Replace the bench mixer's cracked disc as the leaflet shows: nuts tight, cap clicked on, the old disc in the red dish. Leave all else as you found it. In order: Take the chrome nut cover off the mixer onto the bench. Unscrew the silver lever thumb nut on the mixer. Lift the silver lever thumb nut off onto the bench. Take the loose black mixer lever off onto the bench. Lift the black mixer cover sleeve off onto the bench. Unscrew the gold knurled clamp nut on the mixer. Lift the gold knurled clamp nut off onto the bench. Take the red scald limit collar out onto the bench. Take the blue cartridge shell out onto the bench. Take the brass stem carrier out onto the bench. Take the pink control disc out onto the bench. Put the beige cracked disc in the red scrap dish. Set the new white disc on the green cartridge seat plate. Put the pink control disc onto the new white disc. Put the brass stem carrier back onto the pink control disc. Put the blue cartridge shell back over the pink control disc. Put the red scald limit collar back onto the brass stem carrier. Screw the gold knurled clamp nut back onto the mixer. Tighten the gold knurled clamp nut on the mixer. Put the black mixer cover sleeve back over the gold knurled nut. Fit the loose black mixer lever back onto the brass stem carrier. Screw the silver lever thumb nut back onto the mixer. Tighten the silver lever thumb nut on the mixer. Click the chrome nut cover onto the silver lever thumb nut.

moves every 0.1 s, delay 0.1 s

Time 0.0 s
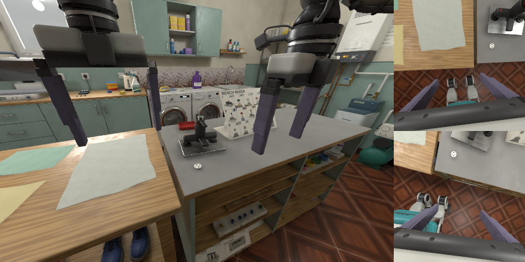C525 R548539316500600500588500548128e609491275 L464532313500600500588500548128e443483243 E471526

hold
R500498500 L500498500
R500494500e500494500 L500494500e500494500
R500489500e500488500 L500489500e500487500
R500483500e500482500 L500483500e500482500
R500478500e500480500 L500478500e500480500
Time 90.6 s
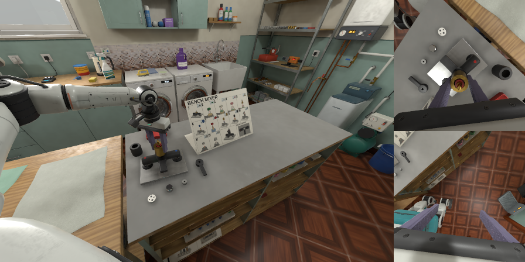C537 R599535248500600500592500462128e606486176 L458613361500600500400500510048e402529313 E522538

L500500499500445500500
L500500499500445500500e502497501
L500500500500446500500
L500500500500446500500
L500500500500445500500
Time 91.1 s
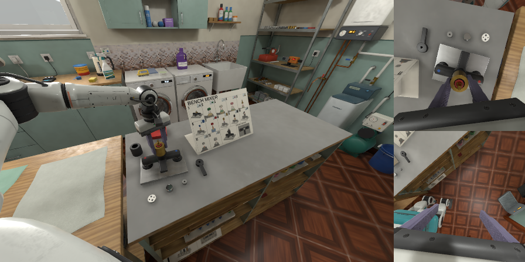C537 R599535249500600500592500462128e606486176 L458614361500600500441500420048e403529313 E522538

L500500500500445500500e501496500
L500500500500446500500
L500500500500449500510
L500500500500468500500
L500500500500489500500
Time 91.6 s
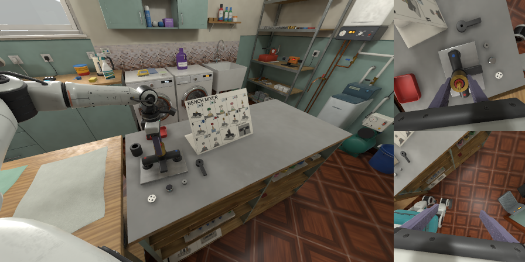C537 R599535249500600500592500462128e606486176 L458614361500600500533500406048e403528313 E522538

hold
hold
hold
L500500500500523500500
L500500500500546500500e499499499
L500500500500554500500
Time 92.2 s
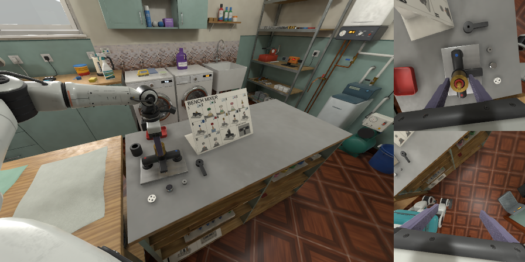C537 R599535248500600500592500462128e606486176 L458614361500600500514500401058e403528313 E522538

L501500500500555500500
L500500500500555500500
L499500500500554500500
L500500500500554500500e500500500
L500500500500555500500
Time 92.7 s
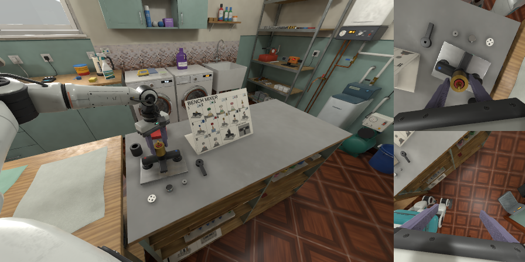C537 R599535249500600500592500462128e606486176 L458614361500600500422500438058e403529313 E522538

L501500501500555500500
L500501500500554500500
L500500500500554500500e500500500
L500500500500555500500
L500500500500555500500
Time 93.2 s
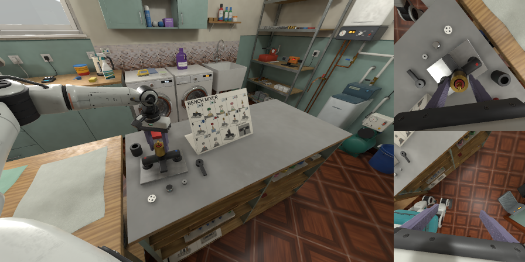C537 R599535248500600500592500462128e606486176 L458614361500600500407500536058e403530313 E522538

L500501500499554500500
L500500500499554500500e499500499
L500500500500555500500
L500499500500555500500
L500499500500554500500
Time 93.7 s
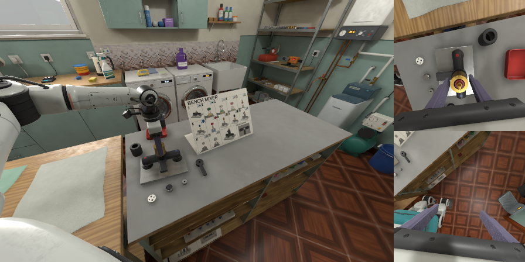C537 R599535249500600500592500462128e606486176 L458613361500600500485500599058e402531313 E522538

L500501500500554500500e500500500
L500501500499554500500
L501499500499554500500
L500500500500555500500
L499500500500555500500e500500500
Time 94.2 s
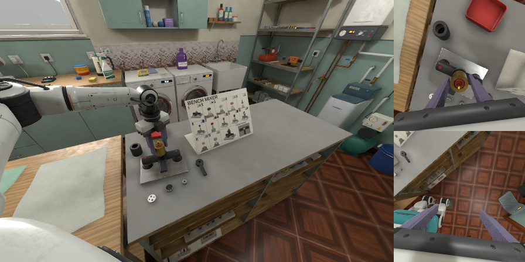C537 R599535248500600500592500462128e606486176 L458613361500600500577500564058e402532313 E522538

L500500500500554500500
L501500500500554500500
L500500500500551500500
L499500500500531500500
L499500500499511500500
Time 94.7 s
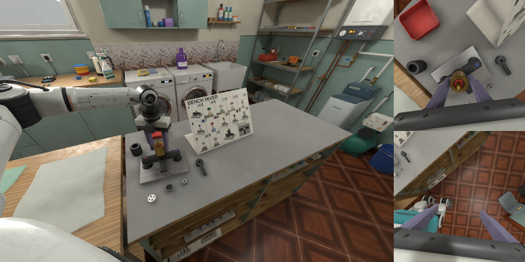C537 R599534249500600500592500462128e606486176 L458613361500600500596500472058e402533313 E522538

L500500500
L501500500500500500479
hold
L500500500
hold
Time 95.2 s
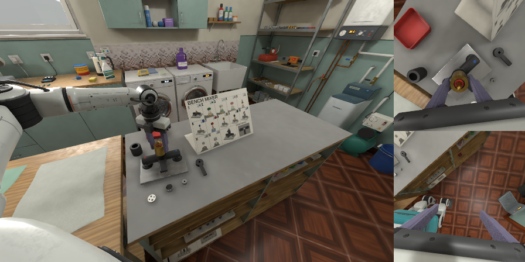C537 R599534249500600500592500462128e606486176 L458613361500600500595500468058e402533313 E522538

hold
hold
hold
hold
L500500500500476500500e501495500
L500500500500453500500
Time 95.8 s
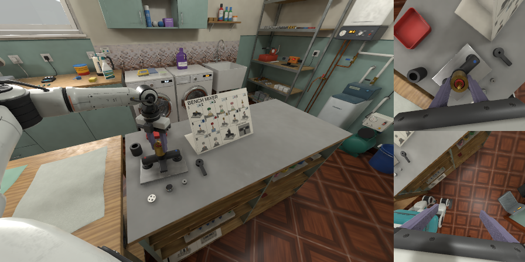C537 R599535248500600500592500462128e606486176 L458613361500600500598500482048e402532313 E522538

L500500500500446500500
L500500500500446500500
L500500500500446500500
L500500500500446500500e502496501
L500499500500445501500
